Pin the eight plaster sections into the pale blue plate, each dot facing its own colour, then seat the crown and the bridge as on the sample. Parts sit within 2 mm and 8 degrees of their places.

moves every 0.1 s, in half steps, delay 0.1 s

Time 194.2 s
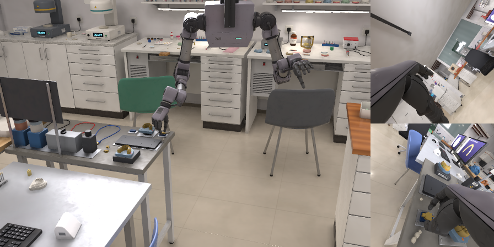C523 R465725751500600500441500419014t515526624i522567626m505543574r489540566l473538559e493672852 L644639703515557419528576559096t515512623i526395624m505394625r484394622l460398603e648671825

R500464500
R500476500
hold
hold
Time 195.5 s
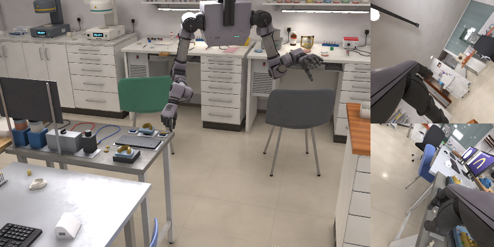C523 R480719745500600501459500409014t515526624i522567626m505543574r489540566l473538559e486672849 L666639734531557424515576563096t515512623i526395624m505394625r484394622l460398603e645670854

hold
hold
hold
hold
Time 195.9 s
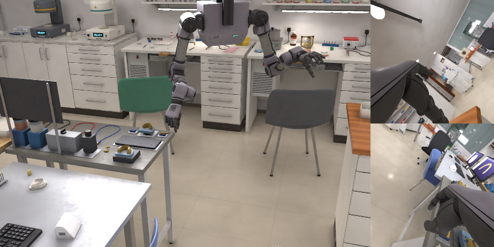C523 R485719744500600500464500407014t515526624i522567626m505543574r489540566l473538559e485672848 L671639744536557426511576564096t515512623i526395624m505394625r484394622l460398603e642671863

hold
hold
hold
R496494501501502506500
R491490505502504514500
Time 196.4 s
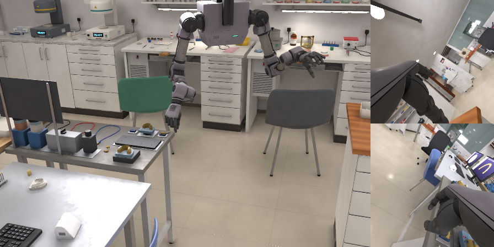C523 R485719744500600500464500407014t515526624i522567626m505543574r489540566l473538559e485672848 L671639744536557426511576564096t515512623i526395624m505394625r484394622l460398603e643671863

R487492506503506525500
R485500508506506531500
R485502506508508535500
R487504506507508537500
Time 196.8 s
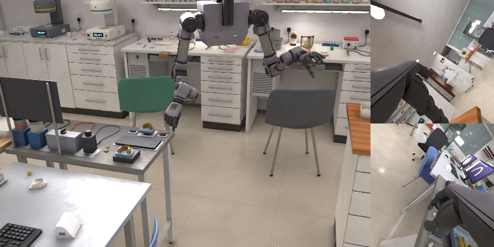C523 R482718745485599503461497408014t515526624i522567626m505543574r489540566l473538559e490673848 L671639744536557426511576564096t515512623i526395624m505394625r484394622l460398603e642671863

R489504507505508537500
R487506506505508537500
R487506506505508537500
R487506504507508539500
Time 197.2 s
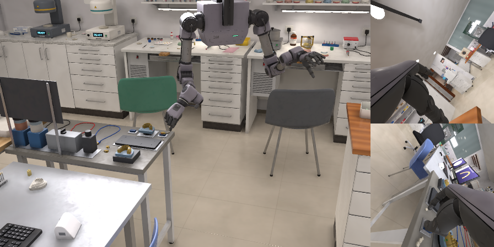C523 R478718747461592509457490410014t515526624i522567626m505543574r489540566l473538559e499675845 L671639744536557426511576564096t515512623i526395624m505394625r484394622l460398603e642671863

R487508506507508539500
R487508506507508537500
R485508506505508537500
R485508506505508537500
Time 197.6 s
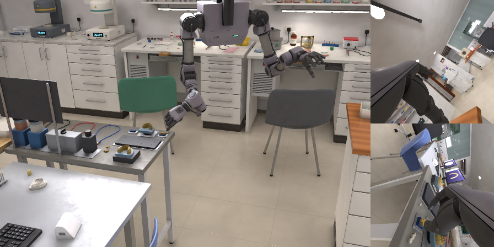C523 R475719748441579515456484412014t515526624i522567626m505543574r489540566l473538559e505675842 L671639744536557426511576564096t515512623i526395624m505394625r484394622l460398603e642671863

R483510506505508537500
R483512508506508535500
R485514504505506527500
R489516505504504519500
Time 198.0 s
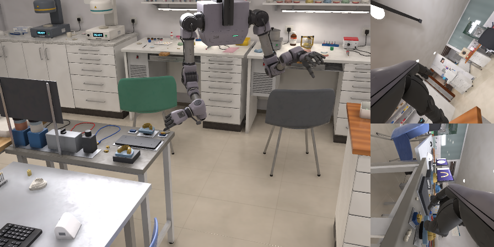C523 R470720750422558523456475414014t515526624i522567626m505543574r489540566l473538559e506675837 L671639744536557426511576564096t515512623i526395624m505394625r484394622l460398603e642671863

R494512501
hold
R500500500500500500500
hold
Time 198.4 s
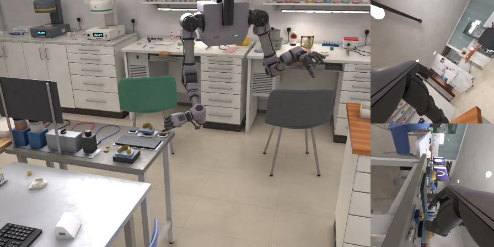C523 R469722750418551525457473414014t515526624i522567626m505543574r489540566l473538559e506675834 L671639744536557426511576564096t515512623i526395624m505394625r484394622l460398603e642671863

hold
R492510503
R483518506
R483520506
R494516503
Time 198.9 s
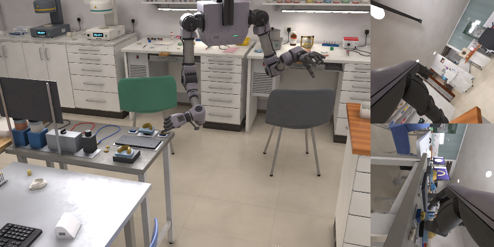C523 R468723751418551525457472414014t515526624i522567626m505543574r489540566l473538559e505675834 L671639744536557426511576564096t515512623i526395624m505394625r484394622l460398603e642671863

R500514500
R500512500
R500508500
hold
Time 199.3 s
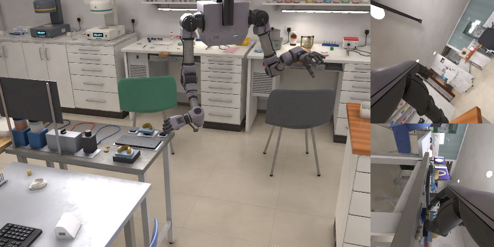C523 R466727751418551525457473414014t515526624i522567626m505543574r489540566l473538559e505675833 L671639744536557426511576564096t515512623i526395624m505394625r484394622l460398603e642671863

hold
Rt500501500i500497499
Rt500504500i499494499
hold
Rt500504500i500496500
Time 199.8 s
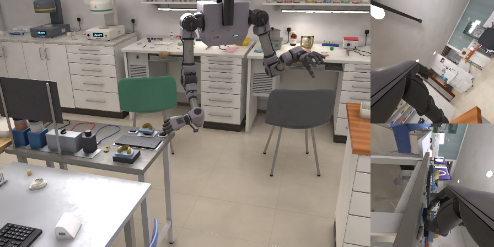C523 R466727751418551525457473414013t515527624i522565625m505543574r489540566l473538559e505675833 L671639744536557426511576564096t515512623i526395624m505394625r484394622l460398603e642671863

Rt500503500i500497500
Rt500504500i500497500
Rt500501500i500499500
Rt501503499i500497499m500500498r500500498l500500498
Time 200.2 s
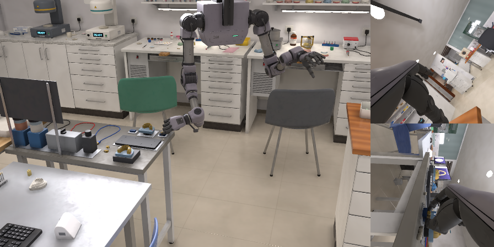C523 R466727751418551525457473414006t515531624i522561625m505543574r489540566l473538559e505675833 L671639744536557426511576564096t515512623i526395624m505394625r484394622l460398603e642671863

Rm500500497r500500497
R500494500t501505499i500495499m500500497r500500497l500500497
R500486500m500500497r500501498
R500482500m500500497r500501498l500501498
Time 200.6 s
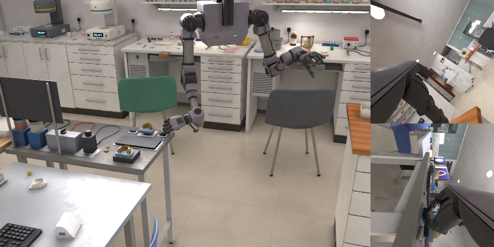C523 R466727751418551525457473414005t515531624i522560625m505543571r489540563l473538557e505675833 L671639744536557426511576564096t515512623i526395624m505394625r484394622l460398603e642671863

R500482500
hold
R500496500
hold
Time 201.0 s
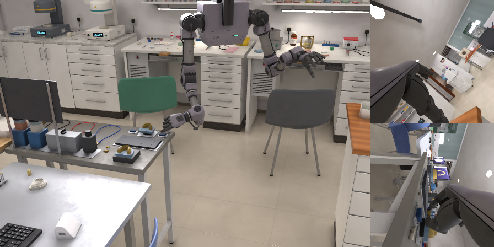C523 R466724751418551525457473414005t515532624i522559626m505543569r489541561l473538555e505675835 L671639744536557426511576564096t515512623i526395624m505394625r484394622l460398603e642671863

hold
R496492500502496496500
R492486501505492491500
R488484502510486483500
R488488500513482477500
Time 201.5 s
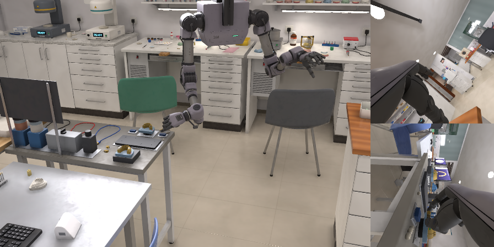C523 R466723751419553524458475413005t515532624i522559626m505543569r489541561l473538555e503675837 L671639744536557426511576564096t515512623i526395624m505394625r484394622l460398603e643671863

R486488500513478473500
R486490502513476473500
R486490502513476473500t500506499i499494498m500500499r500500499l500500499
R488492500515478474500
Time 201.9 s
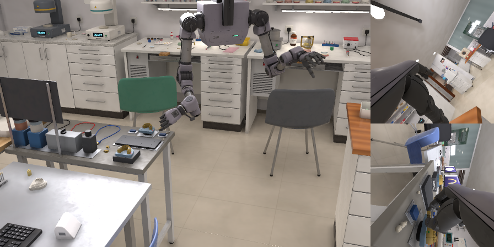C523 R463721752426564518469491406005t515532624i522559626m505543569r488541561l473538555e497674844 L671639744535557426511576564096t515512623i526395624m505394625r484394622l460398603e643670863

R486490500515478474500t501507498i500493497m500501498r500501498l500501498
R486490500514478471500t501508498i499492498m500501498r500501498
R486492502514478471500t502508498m500501498r500501498
R486494500514476471500m500500498l500500499
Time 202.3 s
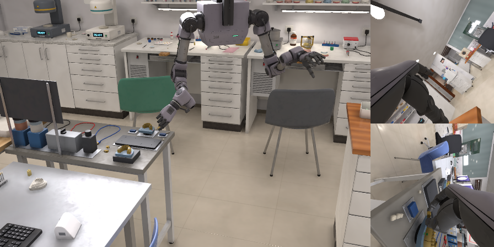C523 R461719752437576514484505401004t514532624i521559625m505544566r488542559l472539553e486672848 L671639744535557426511576564096t515512623i526395624m505394625r484394622l460398603e643670863

R486494500515476474500t502507498
R486492500515478474500
R486492498516478472500
R486494498514478471500
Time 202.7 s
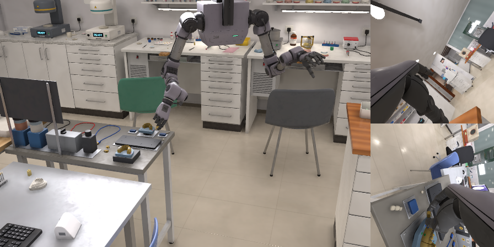C523 R459718752450585513503517402004t514532624i521559626m505544565r488542558l472539552e471667849 L671639744536557426511576564096t515512623i526395624m505394625r484394622l460398603e643671863

R486494498514476471500
R486496500516478472500
R486494500516478472500
R486494498516478472500
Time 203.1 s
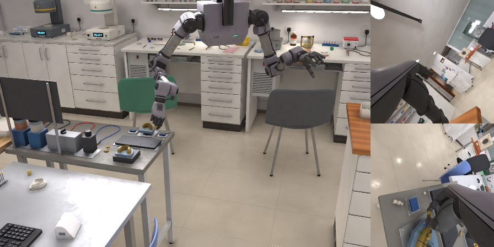C523 R457718752463592515521524405004t514532624i521559626m505544565r488542558l472539552e452656846 L671639744536557426511576564096t515512623i526395624m505394625r484394622l460398603e643671863

R486496498516478472500
R484496498516478470500
R484496498514478471500
R484496498514478471500
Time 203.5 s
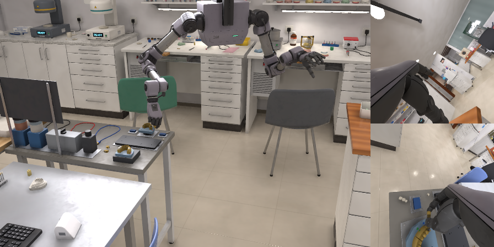C523 R455717752480596522543528415004t514532624i521559626m505544565r488542558l472539552e439643839 L671639744536557426511576564096t515512623i526395624m505394625r484394622l460398603e643671863

R484498498516478472500
R484496496516478472500
R486496496516478472500
R486496496516478472500
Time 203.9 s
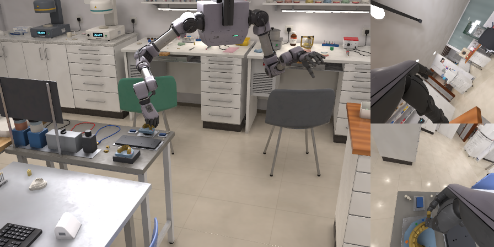C523 R452716752494595529562527426004t514532624i521559626m505544565r488542558l472539552e435637831 L671639744536557426511576564096t515512623i526395624m505394625r484394622l460398603e642671863

R486498496516478472500
R486500496513478473500
R486500498513478473500
R484502498515478476500
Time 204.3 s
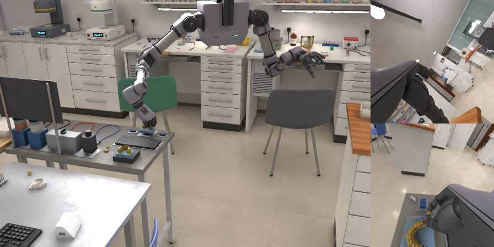C523 R449715751507592539577519439004t514532624i521559626m505544565r488542558l472539552e441641820 L671639744536557426511576564096t515512623i526395624m505394625r484394622l460398603e642671863

R486506498513482479500
R494508499510486485500
R496514501
R498520500502496498500
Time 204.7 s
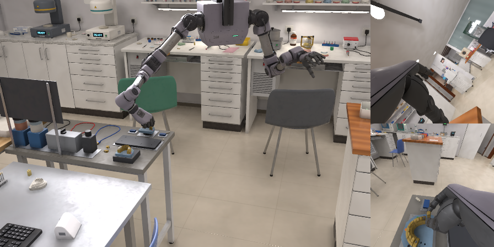C523 R447716752516587547586511451004t514532624i521559626m505544565r488542558l472539552e450644805 L671639744536557426511576564096t515512623i526395624m505394625r484394622l460398603e642671863

Rt503506499
R500506500t503504499i500495498m500500501l500500501
Rm500500502r500499501
Rt501505499r500499502l500500502
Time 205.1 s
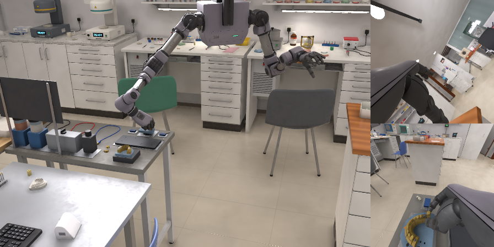C523 R447719752516586548587510453005t515531624i521559626m505544565r488542558l472539553e453644801 L671639744536557426511576564096t515512623i526395624m505394625r484394622l460398603e642671863

Rm500500502
R500502500504500500500
R502506502
R502506500504500500500
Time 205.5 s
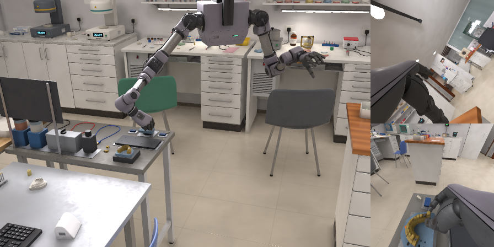C523 R447719752516586549587511453005t515531625i521559626m505544567r488541560l473539554e454644800 L671639744536557426511576564096t515512623i526395624m505394625r484394622l460398603e642671863

R498506502
R500504498
hold
hold
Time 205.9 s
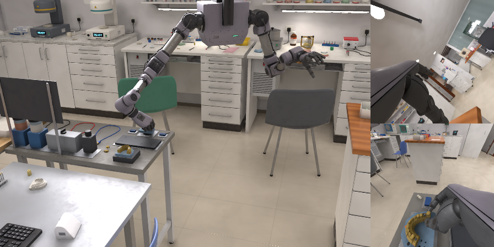C523 R447720752516585551587512453005t515531625i521559626m505544567r488541560l473539555e455644798 L671639744536557426511576564096t515512623i526395624m505394625r484394622l460398603e642671863

hold
R500502500
R500506500
R500506500
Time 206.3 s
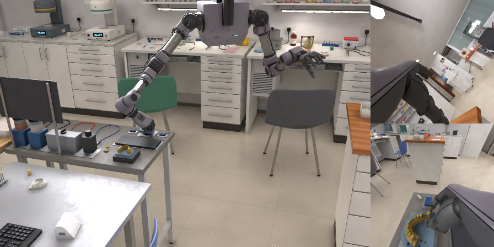C523 R447720752515585551587512453005t515531625i521559626m505544567r488541560l473539555e455644798 L671639744536557426511576564096t515512623i526395624m505394625r484394622l460398603e642671863

R500506500
R498506500
R500506500
R500504500
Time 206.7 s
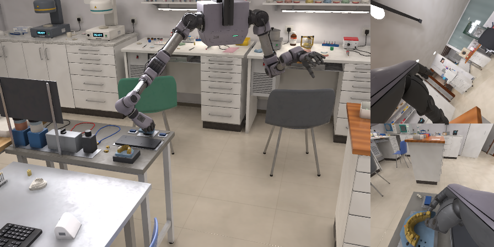C523 R447722752516585551587512453005t515531625i521559626m505544567r488541560l473539555e457644796 L671639744536557426511576564096t515512623i526395624m505394625r484394622l460398603e642671863

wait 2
Rt500506499r500500501l500499500
Rt500505499i500496499
Rt500501500i500499500r500500499l500501500
Rt500499500i500501500r500500499l500501500
hold
Rt500499500i500501500
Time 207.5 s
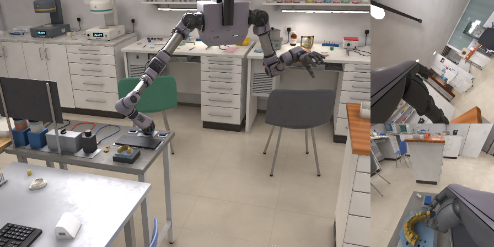C523 R447722752515585551587512453006t515530625i522559626m505544567r488541559l472540555e457643795 L671639744536557426511576564096t515512623i526395624m505394625r484394622l460398603e642671863

Rt500499500i500502500
Rt500496500i500504500
Rt500494500i500506500
Ri500506500
Rt500498500i500506501
Rt500501500
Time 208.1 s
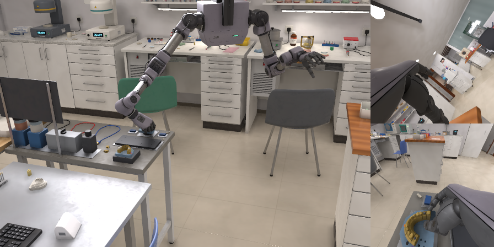C523 R447722752515585551587512453013t515526625i522562625m505544567r488541559l472540555e457643795 L671639744536557426511576564096t515512623i526395624m505394625r484394622l460398603e642671863

Rt500502500m500500502r500500502l500499501
Ri500499500
Rt500503500
Rt500503499
R500498500i500499500
R500488500
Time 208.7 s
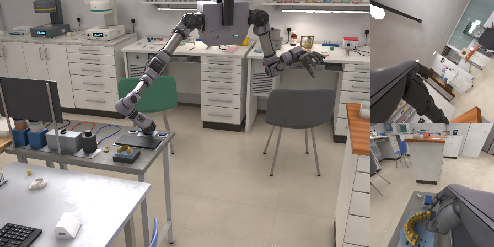C523 R447722752515585551587513453014t516526625i522566626m505544569r488541561l473539555e457643795 L671639744536557426511576564096t515512623i526395624m505394625r484394622l460398603e642671863

R498474500m500499501r500499501l500500501
R498464502t500499500m500499503r500499503l500499503
R500464500m500500504r500499503
R502478502m500500503r500500503l500499502
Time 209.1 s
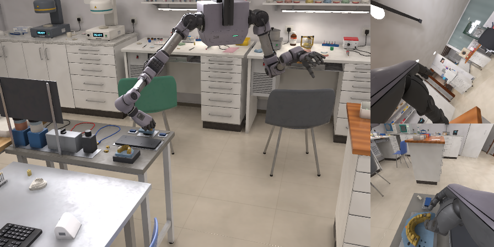C523 R447718752515585551587513453012t516528624i522565626m505543571r489540563l473538557e453644800 L671639744536557426511576564096t515512623i526395624m505394625r484394622l460398603e643671863

R502492500r500500502l500500501
Rm500500501l500500501
hold
B501500499
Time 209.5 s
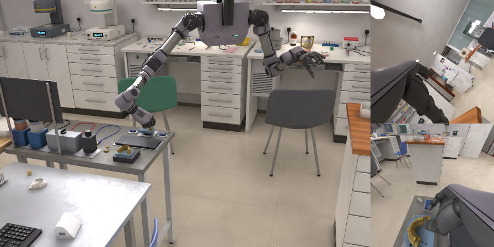C523 R447715752515585551587512453012t515527624i522565626m505543574r489540566l473538559e451643803 L671639744536557426511576564096t515512623i526395624m505394625r484394622l460398603e643671863

B507501495
B519501487
B534502477
B548502468
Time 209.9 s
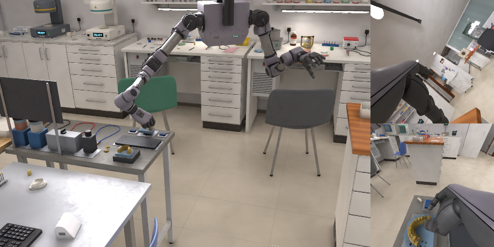C523 R447715752516585551587512452012t515527624i522565626m505544574r489540566l473538559e451643802 L671639742535557426512576564096t515512623i526395624m505394625r484394622l460398603e643671859

B556502461
B562502457
B565502455
B565502455
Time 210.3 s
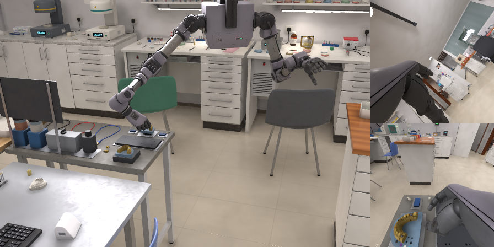C523 R440715742521585549581512443012t515527624i522565626m505544574r489540566l473538559e450643792 L662639708527557422519576562096t515512623i526395624m505394625r484394622l460398603e647671829

B558502460
R497500506500500500500 B549502466
B539502473
B526501482
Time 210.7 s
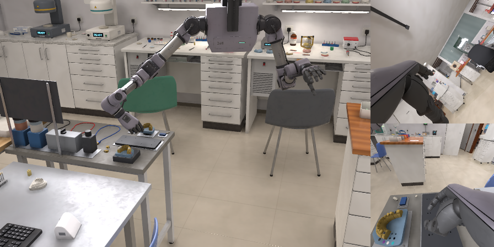C523 R433715734526585546575512434012t515527624i522565626m505544574r489540566l473538559e448643782 L650639675518557420525576560096t515512623i526395624m505394625r484394622l460398603e648671794

B512501491
R501502504
hold
hold
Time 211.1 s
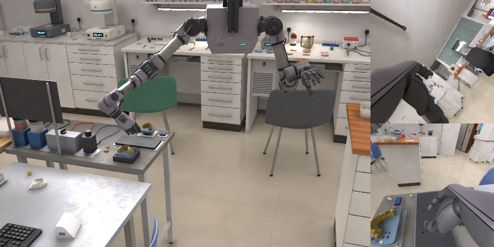C523 R430715730529585544571512431012t515527624i522565626m505544574r489540566l473538559e448643779 L644639662515557419528576559096t515512623i526395624m505394625r484394622l460398603e648671784

hold
hold
hold
R493494495500506502500i500501500
R483490490499514506500
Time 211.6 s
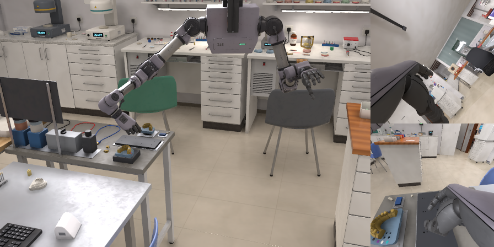C523 R430715731529585544572512431012t515527624i522565626m505544574r489540566l473538559e448643779 L644639663515557419528576559096t515512623i526395624m505394625r484394622l460398603e648671785

R473494487499524510500i500501500
R470502484499530510500
R468506484497534512500
R468508482496536514500
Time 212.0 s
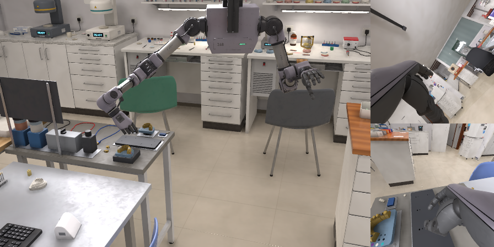C523 R426714728530587540560515421013t515527624i522566626m505544574r489540566l473538559e445642782 L644639663514557419528576559096t515512623i526395624m505394625r484394622l460398603e648671785

R468508486498536516500
R470508484498538514500
R472506484496536514500
R472506484496538514500
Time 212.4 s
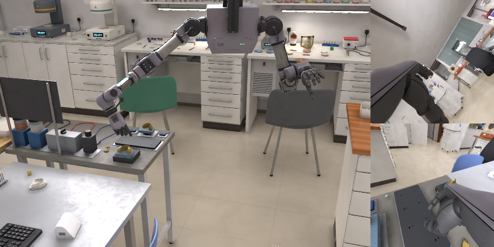C523 R419716724531590531536519409013t515527624i522566626m505544574r489540566l473538559e443640788 L644639663514557419528576559096t515512623i526395624m505394625r484394622l460398603e648671785

R473506487496536514500
R473506487496536516500
R473506487496536516500
R476508485498538514500
